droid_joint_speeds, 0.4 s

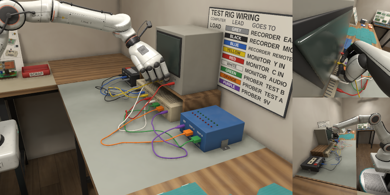R joints -1 27 77 -63 69 98, 799 -118 149, 44 2 -90, 2 -100 -1, 0, tips 24 52 155, 26 81 157, 9 64 89, -15 62 80, -32 60 72. Torso joints 404. Base. Camera 298 -1013 519, 39 83 -40, 90 -43 0

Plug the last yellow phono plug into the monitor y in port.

[0.00, 0.00, 0.00, 0.00, 0.00, 0.00, 0.98, 0.001, -0.005, 0.000, -0.002, 0.007, 0.000, 0.000, -0.004, 0.023, 0.001, -0.002, 0.015, 0.002, -0.008, 0.010, 0.000, 0.000, 0.000, 0.000]
